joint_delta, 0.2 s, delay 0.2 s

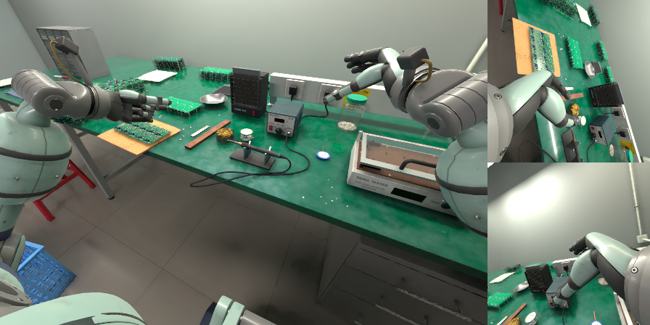R joints 60 21 -39 115 23 -64 84, 607 14 249, 44 78 -45, 86 -21 46, 96, tips 15 -12 123, 21 106 124, 4 106 125, -13 107 122. L joints 6 55 33 132 60 -84 125, 488 408 175, 75 -61 -24, -43 -73 53, 26, tips 15 -18 124, 15 -75 125, 6 -44 74, -10 -40 67. Torso joints 86. Camera 124 33 374, 72 30 -62, 39 -92 -1

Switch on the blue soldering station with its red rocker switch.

R591509432361639631298500 L634540280459465514600492t500492499i500508499m501500499r500500498
